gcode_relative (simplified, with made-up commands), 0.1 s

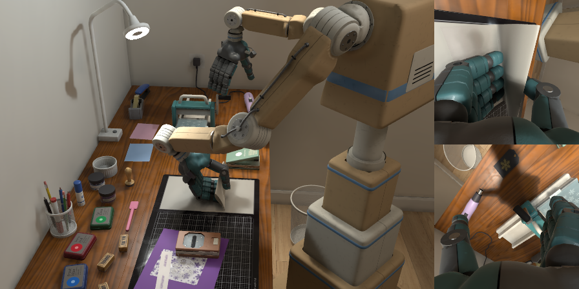R 644 32 231, 0 0 -100, 0 100 0, 156, tips 0 -96 181, 43 93 184, 14 93 184, -14 93 184, -43 93 184. L 314 390 39, -46 -50 -73, -49 -54 68, 11, tips 0 20 179, 43 -17 183, 14 -17 183, -14 -17 183, -43 -17 183. Camera -663 1232 1017, 65 -55 -53, -65 -76 0

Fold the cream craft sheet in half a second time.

T2 G91 G1 X0.9 Y1.1 Z-0.4 A0.0 B0.0 C0.0 S20.9
T2 M100 (thumb) 0.0 -1.2 0.1
T2 M100 (index) 0.0 -1.5 0.2
T2 M100 (middle) 0.0 -1.5 0.2
T2 M100 (ring) 0.0 -1.5 0.2
T2 M100 (little) 0.0 -1.5 0.2
